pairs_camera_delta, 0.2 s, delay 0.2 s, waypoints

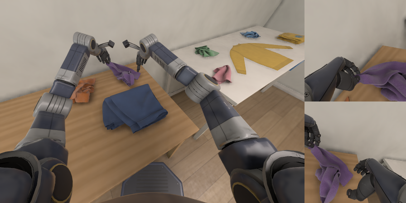R -95 -235 681, -28 57 77, -6 -81 58, 59, tips 15 10 124, 21 84 125, 4 84 125, -13 84 122, -28 87 110. L -302 -266 686, 1 47 88, 19 87 -46, 0, tips 19 -44 122, 26 -59 126, 3 -57 125, -13 -51 122, -28 -53 109. Base. Head 0 52. Camera 1308, 0 -62 -79

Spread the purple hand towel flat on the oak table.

R: position x=+0 y=+0 z=+0 rotation rx=+0.2 ry=+0.3 rz=+0.4 grip=+1 thumb thumb_x=+0 thumb_y=+0 thumb_z=+0 index index_x=+0 index_y=+0 index_z=+0 middle middle_x=+0 middle_y=+0 middle_z=+0 ring ring_x=+0 ring_y=+0 ring_z=+0 little little_x=+0 little_y=-1 little_z=+0 | L: position x=+10 y=-22 z=-40 rotation rx=+2.8 ry=+0.8 rz=+0.2 thumb thumb_x=+0 thumb_y=-26 thumb_z=-15 index index_x=-6 index_y=+20 index_z=-9 middle middle_x=+2 middle_y=+9 middle_z=-5 ring ring_x=+0 ring_y=-1 ring_z=+0 little little_x=+0 little_y=-1 little_z=+0 | base forward=+0 left=+0 turn_left=+0.0 | head pan=+0.1 tilt=+0.0
